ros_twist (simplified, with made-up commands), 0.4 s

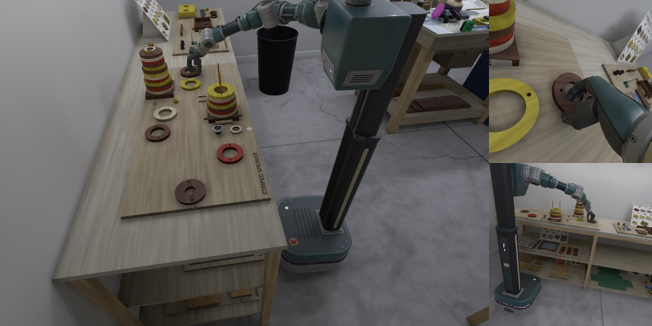R 607 -583 890, 0 1 -100, 77 -64 0, 28, tips 16 27 124, 23 69 125, 6 70 125, -10 40 66, -22 39 59. Base. Camera 416 816 1584, -3 -70 -71, -100 6 -1

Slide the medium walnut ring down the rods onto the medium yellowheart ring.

twist: {linear: {x: 0.000, y: 0.000, z: 0.000}, angular: {x: 0.00, y: 0.00, z: 0.00}}
gripper: {position: 0.008}
thumb: {thumb_x: 0.005, thumb_y: 0.056, thumb_z: -0.029}
index: {index_x: -0.003, index_y: -0.034, index_z: -0.011}
middle: {middle_x: -0.001, middle_y: -0.032, middle_z: -0.014}
ring: {ring_x: 0.000, ring_y: 0.000, ring_z: -0.012}
little: {little_x: 0.002, little_y: 0.001, little_z: -0.006}
cmd_vel: {linear: {x: 0.000, y: 0.000}, angular: {z: 0.000}}
